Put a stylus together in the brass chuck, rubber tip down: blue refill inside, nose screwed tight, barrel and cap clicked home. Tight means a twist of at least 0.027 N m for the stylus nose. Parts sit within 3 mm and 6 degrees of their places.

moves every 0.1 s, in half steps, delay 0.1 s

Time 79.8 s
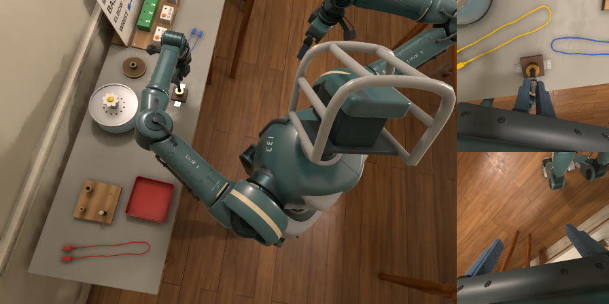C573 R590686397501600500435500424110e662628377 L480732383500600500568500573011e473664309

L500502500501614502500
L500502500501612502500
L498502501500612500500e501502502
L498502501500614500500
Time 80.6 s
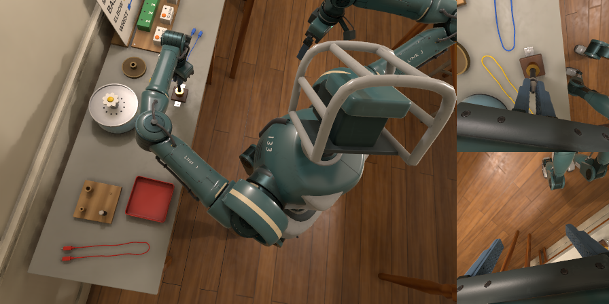C573 R590686397501600499435500424110e662627377 L480732383500600500566500425011e472667309

L498502501500614500500
L500502500500614500500
L500502500501614502500
L500502500501614502500
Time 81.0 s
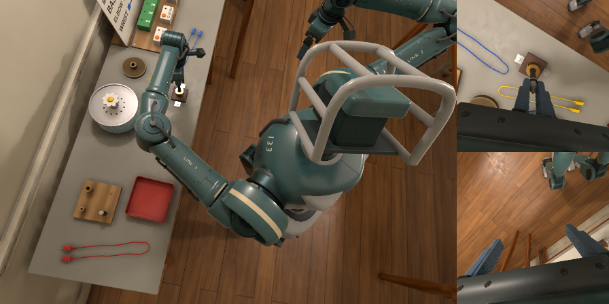C573 R590686397501600500435500424110e662627377 L480732383501600500500500400011e472668309

L500502500500614500500
L498502501500612500500
L498502501500612500500
L500502500500590500500
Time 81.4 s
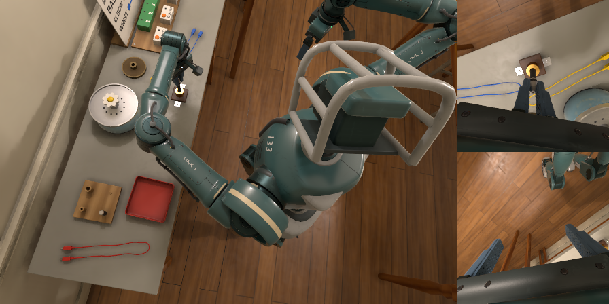C573 R590686397501600500435500424110e662627377 L480732383500600500419500441011e472669309

L500502500500544500500
hold
hold
L500502500500500500514
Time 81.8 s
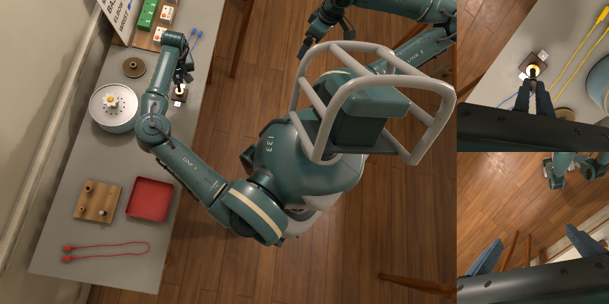C573 R590686397501600500435500424110e662627377 L480732383500600500405500468011e472669309

L500502500500500500509
hold
hold
L500500500500492500500
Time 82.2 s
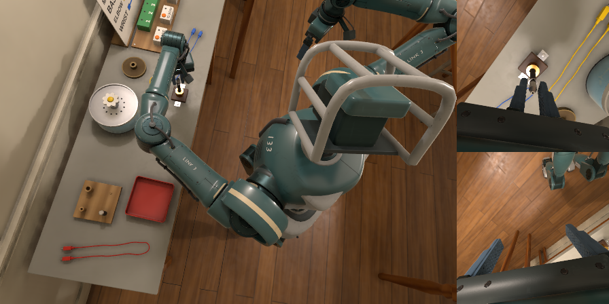C573 R590686397501600500435500424110e662627377 L480733383500600500405500468020e472669309

L500498500500452500500
L500498500500412500500
L498498501500392500500
L498498501500388500500e502486499
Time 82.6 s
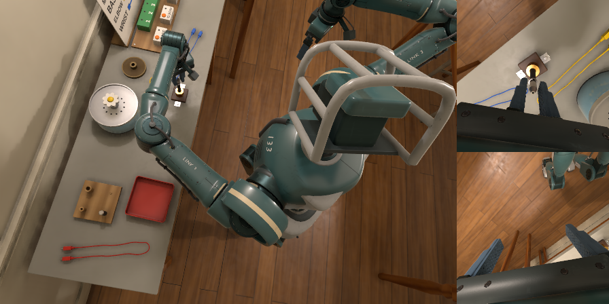C573 R590686397501600500435500424110e662627377 L480732383500600500428500431020e472669309

Re500502500 L500500500500386500500
L502500499500388500500e500492500
L500498500500386500500
L500502500499386498500
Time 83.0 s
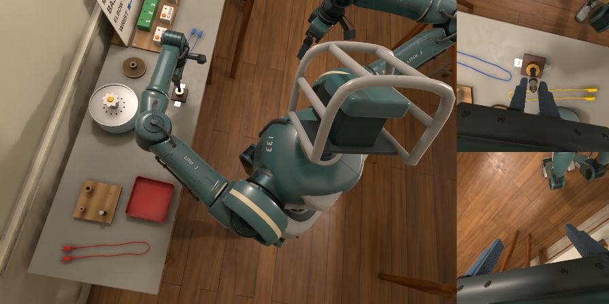C573 R590686397501600500435500424110e662627377 L480732383500600500492500400020e473666309

L500498500500388500500
L500500500500386500500
L500500500500386500500
L500500500500388500500
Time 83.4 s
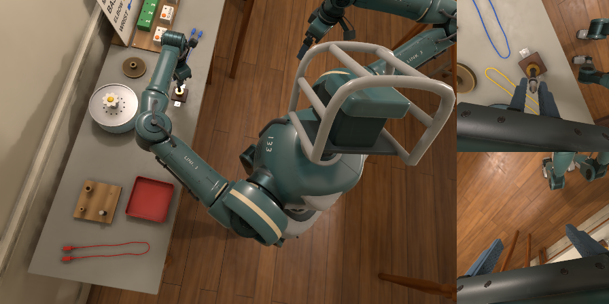C573 R590686397501600500435500424110e662628377 L480732383500600500576500435020e473666309

L500500500500388500500
L500500500500386500500
L500500500500388500500
L500500500500388500500
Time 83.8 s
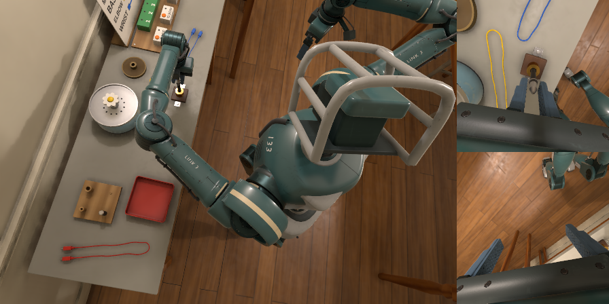C573 R590686397501600500435500424110e662628377 L480732383500600500599500512020e473665309

L500500500502386499500
L500500500502388499500
L500500500499386498500
L502500499499386498500
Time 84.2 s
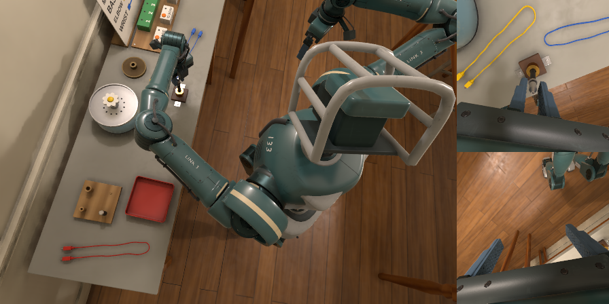C573 R590686397501600500435500424110e662628377 L480732383500600501567499575020e473664309

L500500500499386498500
L500500500500386500500e505484502
L500500500500386500500
L503500501499388498500
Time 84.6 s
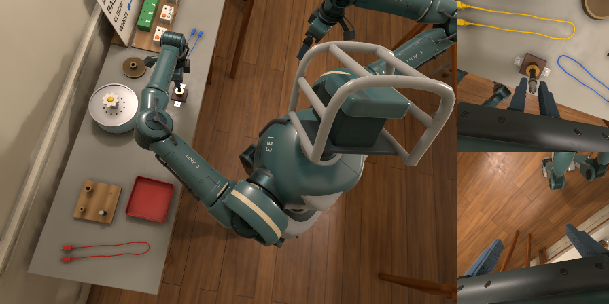C573 R590686397501600500435500424110e662628377 L480732383500600501479499598020e474661310

L500500500499386498500
L500500500500394500500
L500500500500434500500
L500500500499476498500
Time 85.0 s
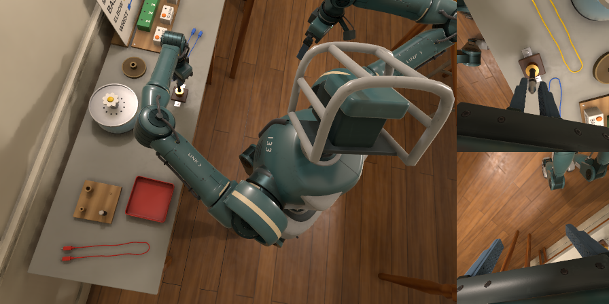C573 R590686397501600500435500424110e662628377 L480732383500600501416499555020e474659310

hold
L500500500
L500500500500500500480
hold
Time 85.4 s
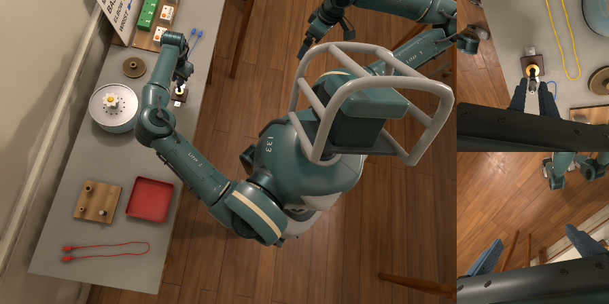C573 R590686397501600500435500424110e662628377 L480732383501600500414500551020e474660310

hold
hold
L500500500500508500500
L500502500499546503500
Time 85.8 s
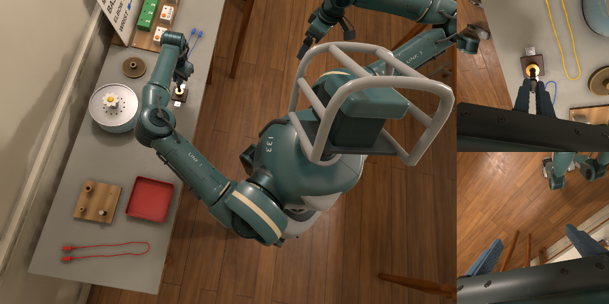C573 R590686397501600500435500424110e662628377 L480732383501600500414500551011e474660310

L500502500499588503500
L500504500501608502500
L499504498500612500500
L499504498498612501500
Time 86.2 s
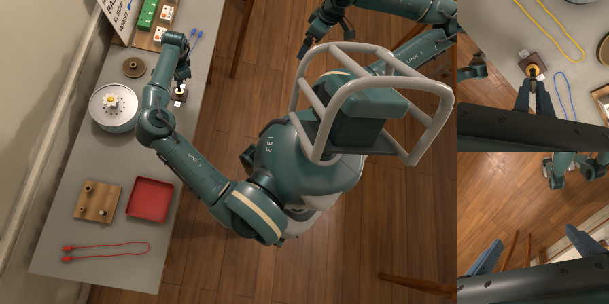C573 R590686397501600500435500424110e662628377 L480732383500600500461500592011e474662310

L500504500499614503500
L500504500501614502500
L498504501500614500500
L498504501500614500500
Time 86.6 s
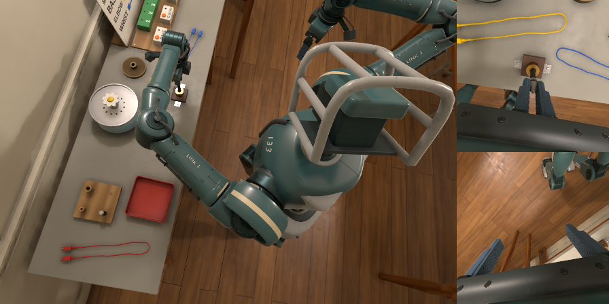C573 R590686397501600500435500424110e662628377 L480732383500600500542500591011e473664310

L500504500500612500500
L500504500501612502500
L500504500501612502500
L498504501500614500500
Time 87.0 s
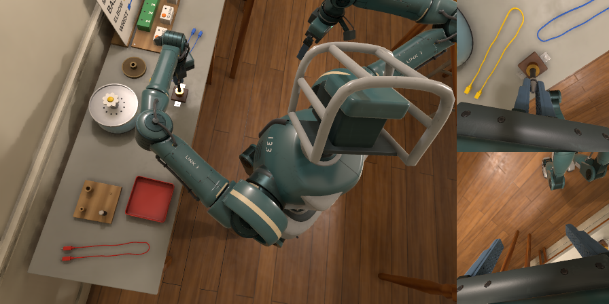C573 R590686397501600500435500424110e662628377 L480732383500600500595500530011e473665309

L498504501500614500500
L500504500500612500500
L500504500501612502500e499496498
L500504500501614502500
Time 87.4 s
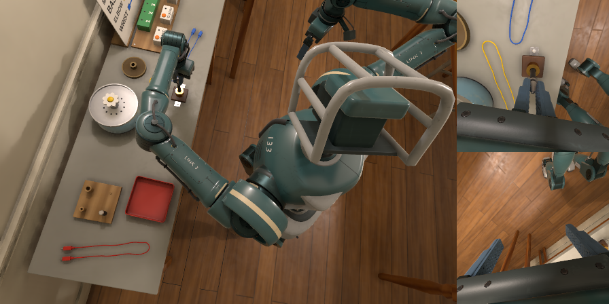C573 R590686397501600500435500424110e662628377 L480732383500600500586500449011e473666309

L500504500500612500500
L500504500500614500500
L500504500500614500500
L500504500500612500500
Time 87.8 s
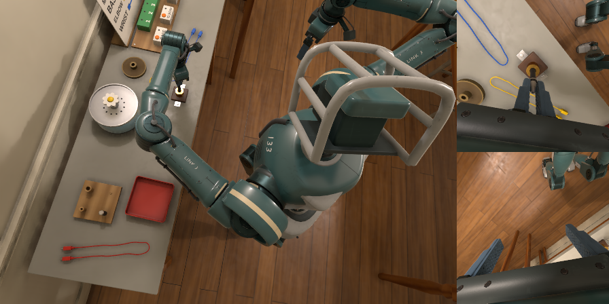C573 R590686397501600500435500424110e662628377 L480732383500600500520500402011e472667309

L500504500500612500500
L500504500500614500500
L500504500500616500500
L500504500498614501500
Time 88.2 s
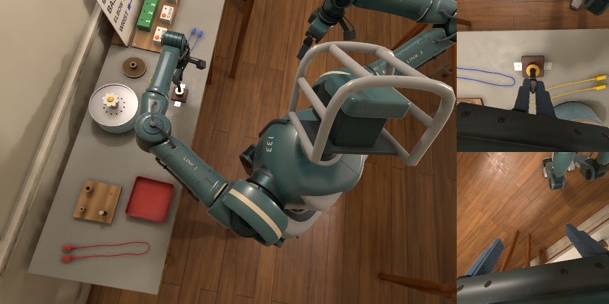C573 R590686397501600500435500424110e662628377 L480732383500600500441500419011e472668309

L500504500498604501500
L500504500500566500500
L499504498500524500500
hold
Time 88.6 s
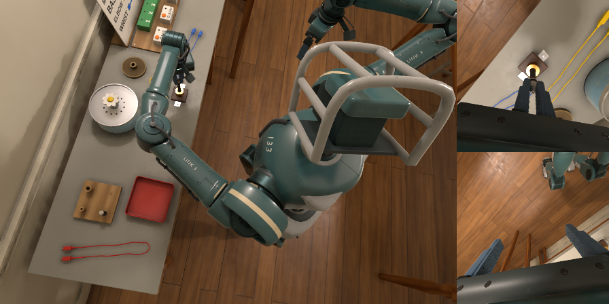C573 R590686397501600500435500424110e662628377 L480732383500600500406500467011e472669309

hold
L500504500500500500514
L500504500500500500509
hold
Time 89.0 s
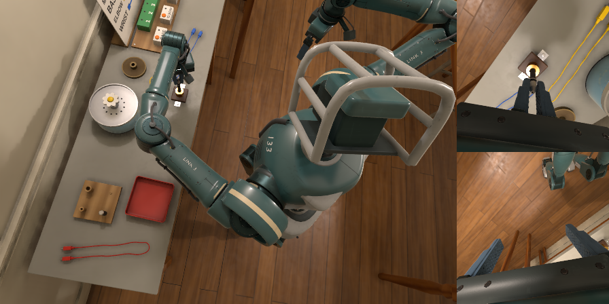C573 R590686397501600500435500424110e662628377 L480733383500600500405500468017e472669309

L500498500
L500498500500492500500
L500498500500452500500
L500498500500412500500
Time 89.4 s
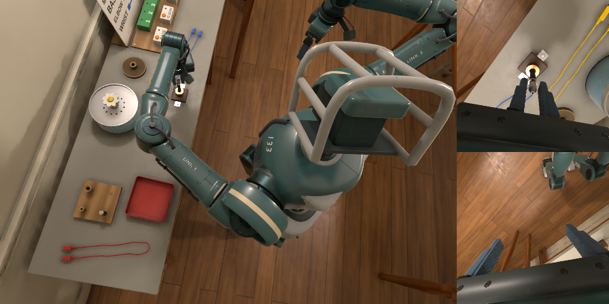C573 R590686397501600500435500424110e662628377 L480733383500600500407500462020e472669309

L500498500500392500500
L500498500500388500500
L500500500500384500500
L500500500500386500500e502488499
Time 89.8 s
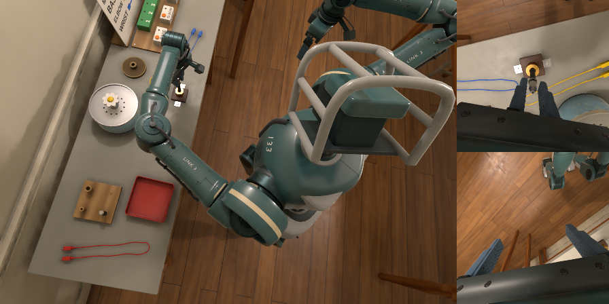C573 R590686397501600500435500424110e662628377 L480732383499600500461500408020e472668309

L500500500502386499500
L500500500502386499500
L500500500499388498500
L500500500499388498500
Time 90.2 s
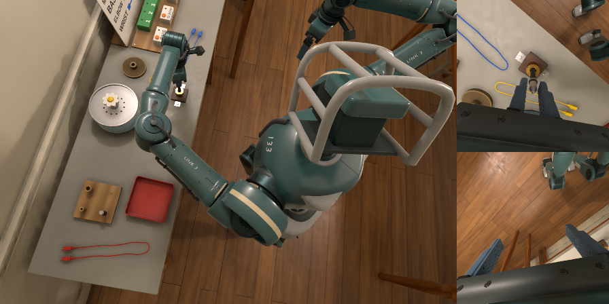C573 R590686397501600500435500424110e662628377 L480733383500600500543500410020e473666309

L500500500500388500500
L500500500500386500500
L500500500500386500500
L500500500500386500500
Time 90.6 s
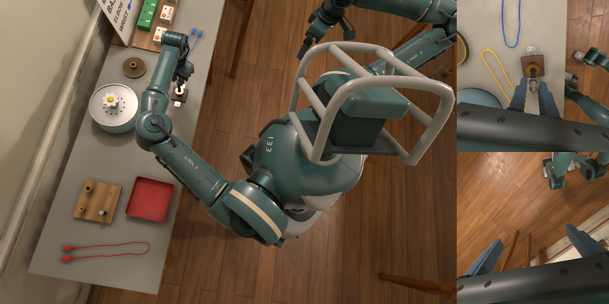C573 R590686397501600500435500424110e662628377 L480732383500600500596500470020e473666309

L500500500500386500500
L500500500500386500500
L500500500500386500500
L501500502500388500500
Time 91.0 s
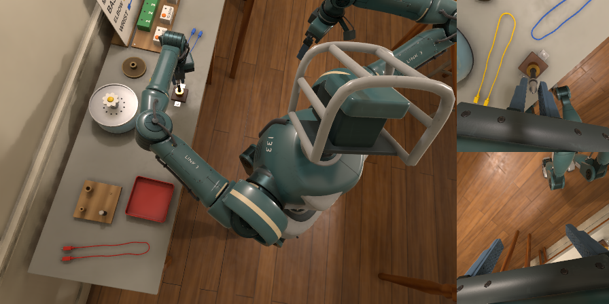C573 R590686397501600500435500424110e662628377 L480733383500600500586500551020e473665309

L501500502500386500500
L500500500500386500500e503488501
L500500500500386500500
L500500500500388500500
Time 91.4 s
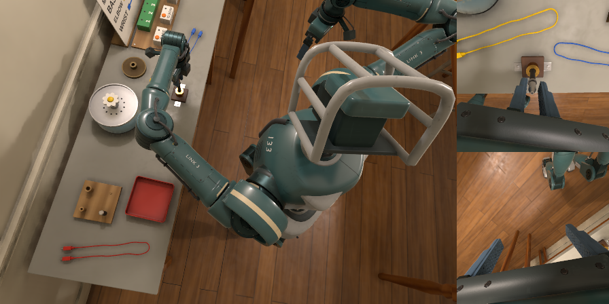C573 R590686397501600500435500424110e662628377 L480733383500600500520500598020e473663310

L500500500500386500500
L500500500500386500500
L502500499500386500500
L500500500500394500500
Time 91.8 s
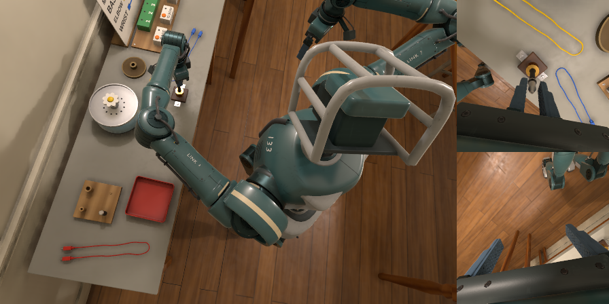C573 R590686397501600500435500424110e662628377 L480733383500600500441500581020e474661310

L500500500500432500500
hold
hold
hold
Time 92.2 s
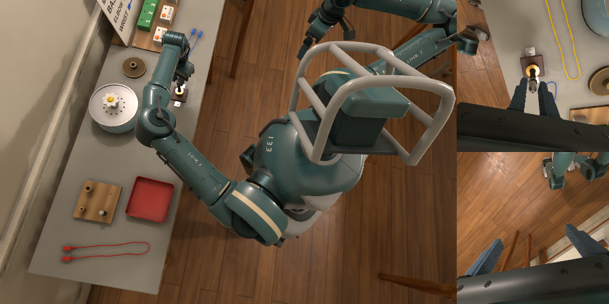C573 R590686397501600500435500424110e662628377 L480733383500600500414500551020e474660310

L500500500500500500480
hold
hold
hold
hold
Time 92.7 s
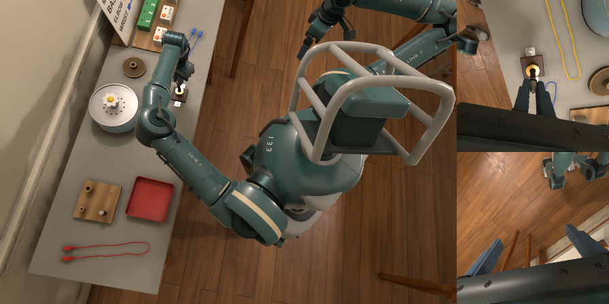C573 R590686397501600500435500424110e662628377 L480733383500600500414500551011e474660310

hold
L500500500500526500500
L498502501502570499500
L498502501502600499500
L499502498500610500500
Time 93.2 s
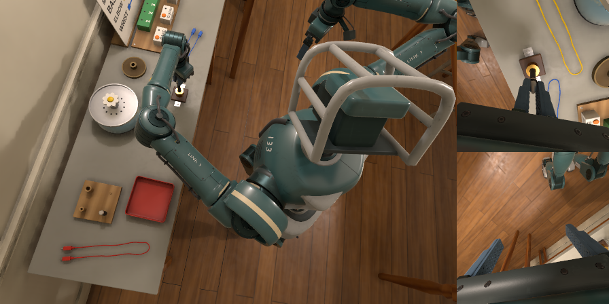C573 R590686397501600500435500424110e662628377 L480733383500600500435500576011e474662310

L500502500500614500500
L500502500500614500500
L500502500501612502500
L500502500501612502500
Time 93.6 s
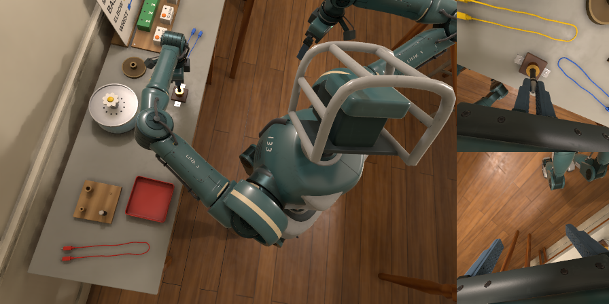C573 R590686397501600500435500424110e662628377 L480733383500600500513500599011e473664309

L500502500500614500500
L498502501500612500500
L498502501500612500500e501502502
L500502500501614502500
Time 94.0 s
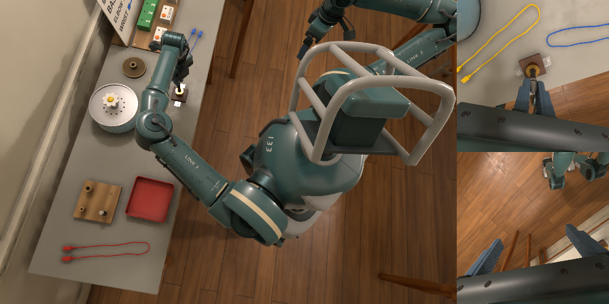C573 R590686397501600500435500424110e662627377 L480733383501600500582499557011e473665309

L500502500501612502500
L500502500500612500500
L498502501500614500500
L498502501501614502500
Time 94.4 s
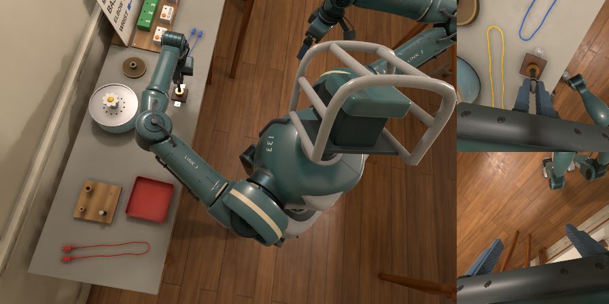C573 R590686397501600499435500424110e662627377 L480733383501600500597499478011e473666309

L500502500501612502500
L500502500500612500500
L497502499500614500500
L498502501500614500500
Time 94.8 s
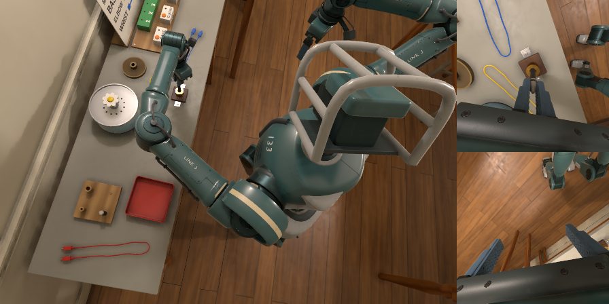C573 R590686397501600500435500424110e662627377 L480733383500600500559500419011e472667309

L500502500501614502500
L500502500501614502500
L499502498501612502500
L498502501500614500500
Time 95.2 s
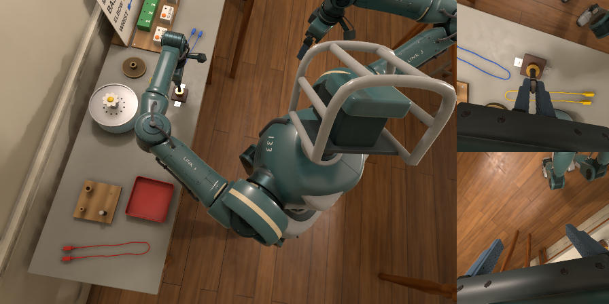C573 R590686397501600500435500424110e662627377 L480733383500600500479500402011e472668309

L498502501500614500500
L500502500501614502500
L500502500501588502500
L500502500500546500500
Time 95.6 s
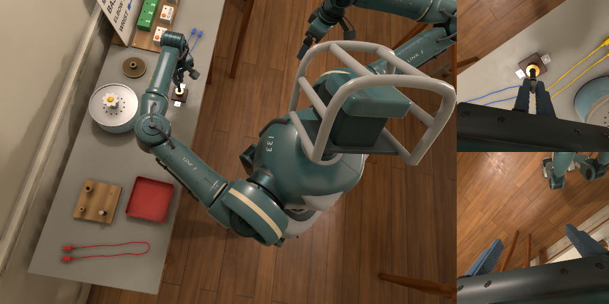C573 R590686397501600500435500424110e662627377 L480733383500600500410500457011e472669309

hold
hold
hold
L500502500500500500521
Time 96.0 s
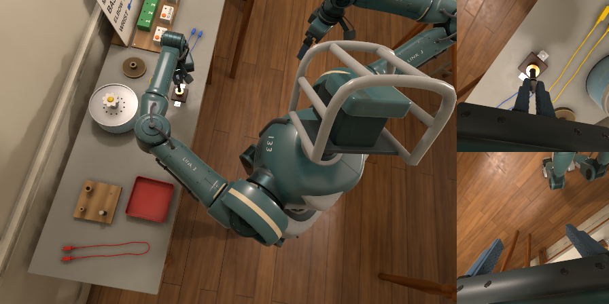C573 R590686397501600500435500424110e662627377 L480733383501600500405501468011e472669309

hold
hold
hold
hold
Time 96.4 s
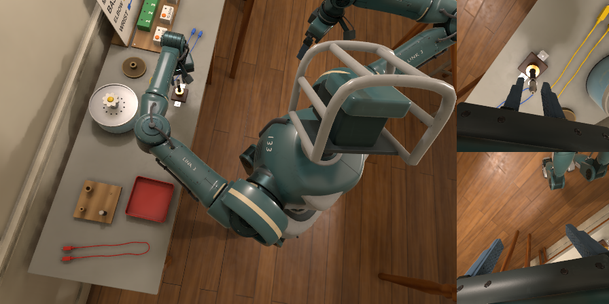C573 R590686397501600500435500424110e662627377 L480733383501600500405501468032e472669309

hold
L500488500
L500468500
L495446493
L488430479500498500500
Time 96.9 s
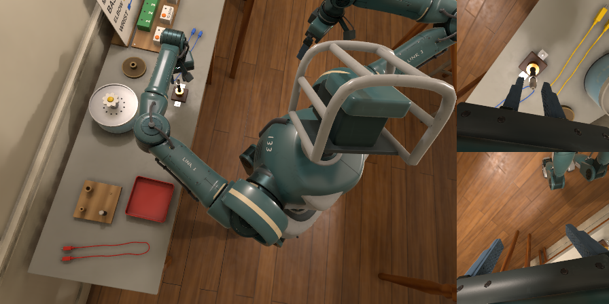C573 R590686397501600499435500424110e662627377 L480727383500600500405500468032e471666308

L480438454500492500500
L466464427500486500500e455472431
L456488412500484500500e450480414
L453500402500484500500
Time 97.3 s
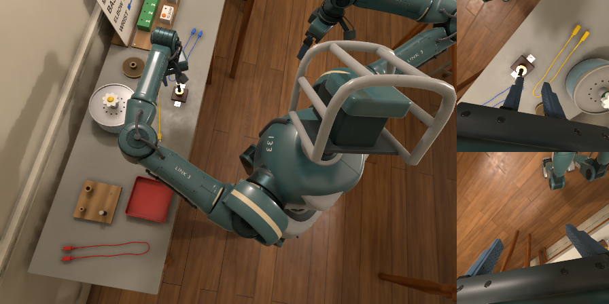C573 R590686397501600499435500424110e662628377 L473718369500600501409500460032e463660294

L452504400498482501500
L452506400498482501500
L450506401499482498500
L452506400499484498500
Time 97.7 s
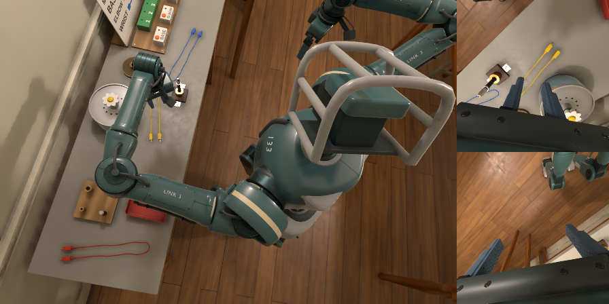C573 R590686397501600499435500424110e662628377 L463719348500600501415500448032e455660273

L453506402497484499500
L452506400498482501500
L453504402500482500500
L453504402500484500500e509500406
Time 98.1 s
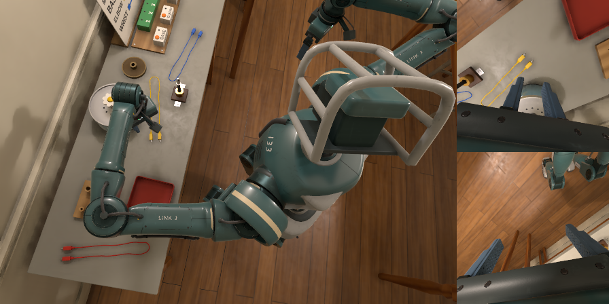C573 R590686397501600499435500424110e662628377 L453720327500600501422501438032e454662251

L453504402498484501500
L453504402498484501500
L452506400499482498500
L453506402499482498500
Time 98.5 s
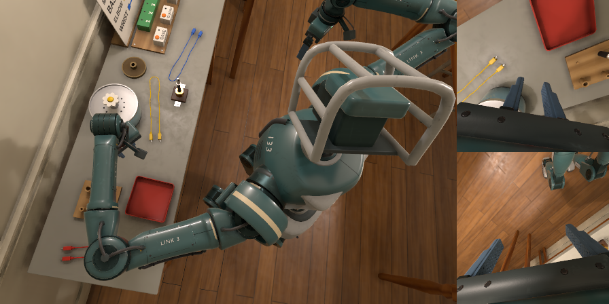C573 R590686397501600499435500424110e662628377 L443721306500600501430501429032e458664232

L452504400498484501500
L452504400498484501500
L455506401500482500500
L452508400500482500500
